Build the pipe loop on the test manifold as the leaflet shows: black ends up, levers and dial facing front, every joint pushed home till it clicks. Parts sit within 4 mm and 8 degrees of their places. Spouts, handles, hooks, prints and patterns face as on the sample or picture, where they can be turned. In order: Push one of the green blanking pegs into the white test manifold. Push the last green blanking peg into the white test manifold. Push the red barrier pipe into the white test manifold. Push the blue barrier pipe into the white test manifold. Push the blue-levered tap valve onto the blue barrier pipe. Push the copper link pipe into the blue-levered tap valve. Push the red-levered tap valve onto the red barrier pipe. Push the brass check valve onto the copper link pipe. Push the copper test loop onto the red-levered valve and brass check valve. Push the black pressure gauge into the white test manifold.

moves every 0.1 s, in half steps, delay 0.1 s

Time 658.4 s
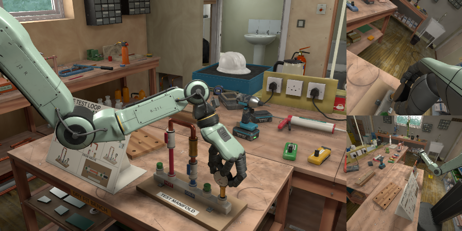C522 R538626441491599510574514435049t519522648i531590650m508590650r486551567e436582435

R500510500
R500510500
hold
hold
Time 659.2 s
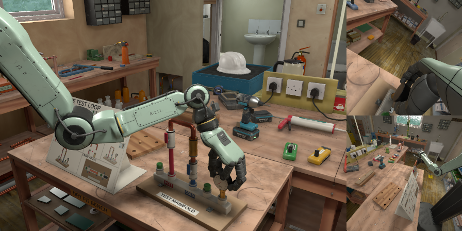C522 R538630441490599510574514435049t519522649i531590650m508590650r486551567e435582435

R500516500
R500514500
R497516499
R497522499
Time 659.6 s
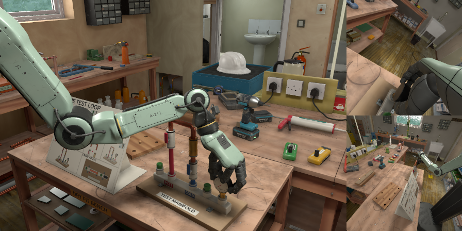C522 R539631441491599511574514435049t519521648i531590650m508590650r486551567e435582435

R497526499
hold
R497522499
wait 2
R497506499
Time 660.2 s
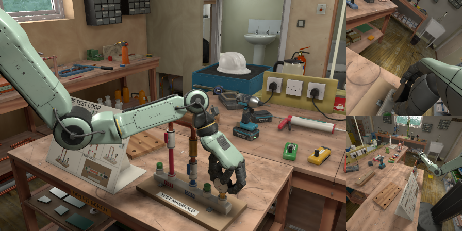C522 R539632441492599510575513435049t519521649i531589650m508589649r486551567e435582435

R497494499
R497492499
hold
hold
